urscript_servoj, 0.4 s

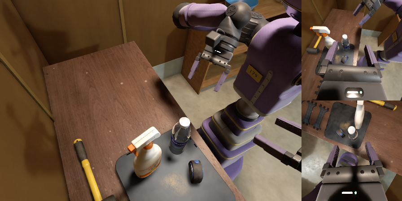R joints 103 32 -59 125 -103 96 60, 355 -11 340, 59 33 -74, 49 -87 0, 68. L joints 64 60 -11 94 130 -90 138, 352 191 392, 17 -93 -33, -99 -14 -9, 68. Torso joints 314. Camera 640 230 720, -26 -52 -81, -90 44 1
servoj([1.8018, 0.5577, -1.0330, 2.1863, -1.8048, 1.6688, 1.0512]) # right
rq_move(1) # right
servoj([1.1244, 1.0506, -0.1982, 1.6441, 2.2755, -1.5704, 2.4040]) # left
rq_move(0) # left
set_torso([0.314])

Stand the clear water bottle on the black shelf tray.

halt
